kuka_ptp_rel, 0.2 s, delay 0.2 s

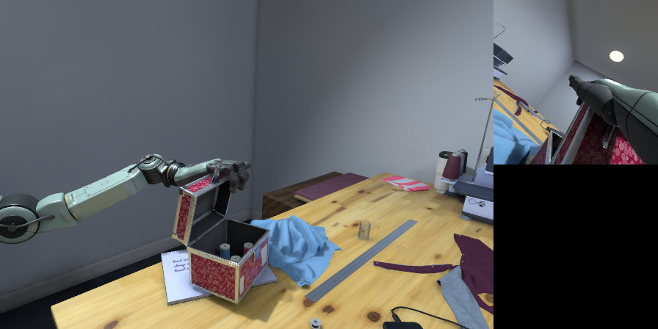R joints 59 47 64 -75 -57 64, 337 -803 182, -32 -73 -61, -24 -56 79, 0, tips 79 114 95, 30 97 126, 6 101 133, -18 94 127. Torso joints 432. Camera -379 -867 484, 96 5 -28, 6 -100 3

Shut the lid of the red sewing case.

PTP_REL {A1 1.98, A2 2.83, A3 -1.08, A4 10.30, A5 -2.80, A6 -7.28}
